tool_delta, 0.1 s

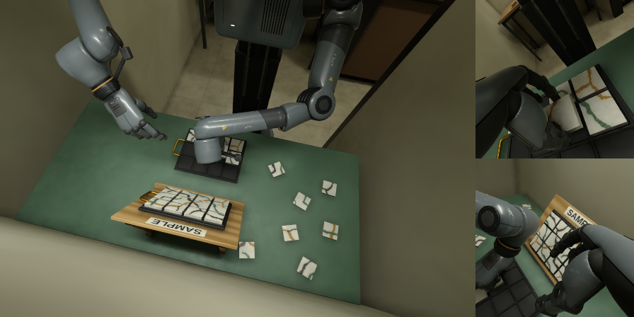R -204 547 350, 37 91 19, 36 4 -93, 42, tips 17 6 124, 27 86 125, 6 44 75, -13 40 66. L -33 768 394, 1 100 0, -5 0 -100, 29, tips 17 -16 124, 26 -78 125, 6 -45 63, -13 -42 57. Base. Camera 825, 5 91 42, 100 -5 0

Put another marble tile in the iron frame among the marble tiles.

R501500500500500500499t500500500i500500500m500500500r500500500 L497499501500499502485t503485498i499516497m500500500r500501500 B500500500
